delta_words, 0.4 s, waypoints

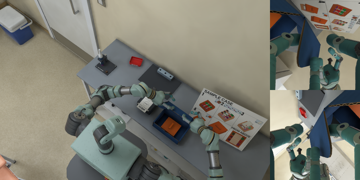R 343 1292 532, -28 57 77, -71 42 -57, 43, tips 0 -30 147, 25 15 146, -25 15 147. L 241 1291 617, 81 57 -12, 42 -42 81, 43, tips 0 29 147, 26 -14 147, -25 -15 147. Base. Camera 1533, 1 87 49, 100 -1 0

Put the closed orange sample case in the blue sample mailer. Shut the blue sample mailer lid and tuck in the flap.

R right 35 up 6 near 27 tipnear 3 tipleft 4 open 31t500485500i514508500m486508500 L left 40 up 7 away 48 tipnear 10 ccw 6 tipleft 13 open 32t500516500i514492500m486492500 B500500500
